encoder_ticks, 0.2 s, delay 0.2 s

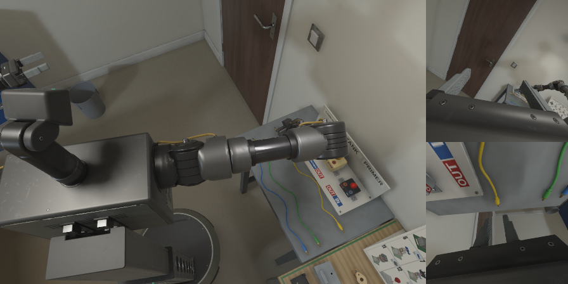R joints 39 90 -98 89 7 8 71, 376 -656 79, 61 11 -79, -32 94 -12, 26. L joints 44 51 -10 121 -53 9 -78, 535 207 518, 46 -88 -8, -83 -46 31, 110. Torso joints 903. Base. Camera -223 -325 1186, 46 -1 -89, -14 -99 -7
2490,3075,930,3055,2129,2140,2859,26,2550,2625,1931,3427,1442,2154,1163,110,903,0,0,2048

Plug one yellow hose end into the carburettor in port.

2447,3022,903,2970,2245,2212,2964,26,2549,2625,1931,3427,1442,2154,1163,110,903,0,0,2048
